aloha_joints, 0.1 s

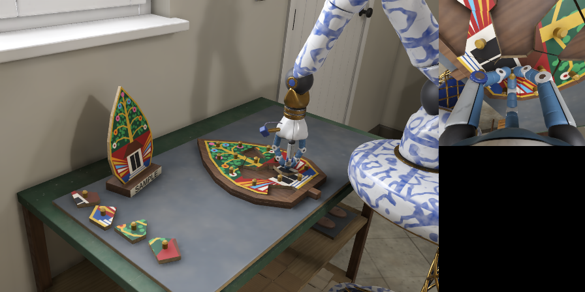R joints -35 32 -16 129 22 22 56, 385 123 57, 0 -1 -100, 57 -82 0, 7, tips 0 -11 146, 10 6 146, -11 6 147. Torso joints 508. Base. Camera -149 1094 653, 56 -69 -45, -75 -65 6
[-0.618, 0.555, -0.285, 2.252, 0.392, 0.386, 0.972, 0.05, 0.000, -0.011, 0.146, 0.010, 0.006, 0.146, -0.011, 0.006, 0.147, 0.508, 0.000, 0.000, 0.000]

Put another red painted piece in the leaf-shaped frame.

[-0.615, 0.562, -0.284, 2.250, 0.393, 0.383, 0.970, 0.00, 0.000, -0.003, 0.141, 0.000, 0.000, 0.140, 0.001, -0.001, 0.140, 0.509, 0.000, 0.000, 0.000]
